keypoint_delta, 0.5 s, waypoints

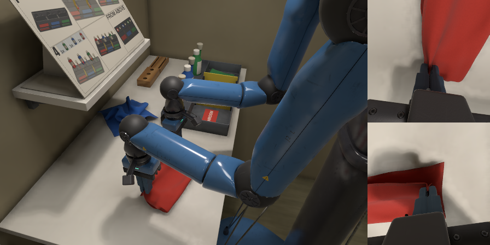R -6 648 707, 8 100 -2, 41 -1 91, 3. L -94 654 517, 8 100 -2, 92 -8 -37, 6. Base. Camera 704, 2 62 79, 100 -3 0

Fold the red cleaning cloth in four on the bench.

R492526504484501499487502507 L493522502489502503489499503 B500500500
